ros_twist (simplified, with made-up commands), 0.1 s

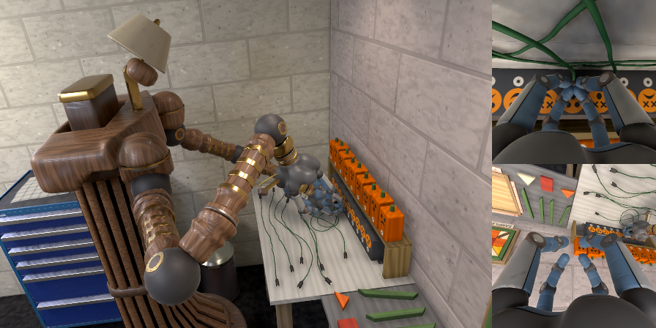R 570 -353 412, 42 11 -90, 44 84 31, 35, tips 0 -28 179, 27 0 178, 0 27 178, -27 0 178. L 805 136 45, 79 4 -62, -47 68 -56, 3, tips 0 16 176, 18 -3 176, 4 -7 171, -6 3 172. Base. Camera 364 -1204 986, 2 90 -44, 99 -7 -10

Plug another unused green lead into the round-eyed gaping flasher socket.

right_twist: {linear: {x: 0.005, y: 0.001, z: -0.002}, angular: {x: 0.00, y: 0.00, z: 0.00}}
right_gripper: {position: 0.036}
right_thumb: {thumb_x: 0.000, thumb_y: 0.000, thumb_z: 0.000}
right_index: {index_x: 0.000, index_y: 0.000, index_z: 0.000}
right_middle: {middle_x: 0.000, middle_y: 0.000, middle_z: 0.000}
right_ring: {ring_x: 0.000, ring_y: 0.000, ring_z: 0.000}
left_twist: {linear: {x: -0.037, y: -0.006, z: 0.008}, angular: {x: 0.00, y: 0.00, z: 0.00}}
left_gripper: {position: 0.000}
left_thumb: {thumb_x: 0.000, thumb_y: 0.000, thumb_z: 0.000}
left_index: {index_x: 0.000, index_y: 0.000, index_z: 0.000}
left_middle: {middle_x: 0.000, middle_y: 0.000, middle_z: 0.000}
left_ring: {ring_x: 0.000, ring_y: 0.000, ring_z: 0.000}
cmd_vel: {linear: {x: 0.000, y: 0.000}, angular: {z: 0.00}}
